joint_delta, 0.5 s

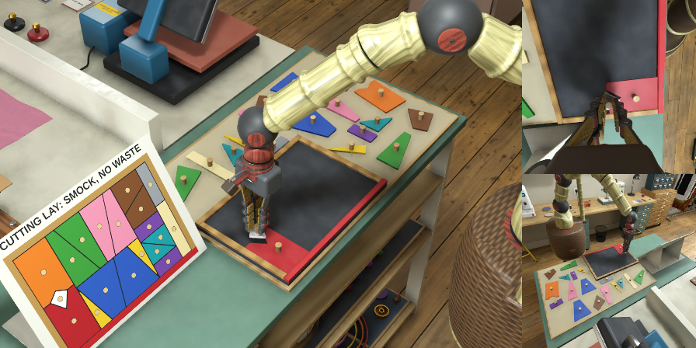R joints -39 22 30 81 0 46 128, 516 389 76, 1 1 -100, -100 0 -1, 12. Torso joints 243. Base. Camera -300 1231 1354, 50 -52 -69, -73 -69 -1

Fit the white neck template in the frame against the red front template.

R500507509502500481497488 B500500500
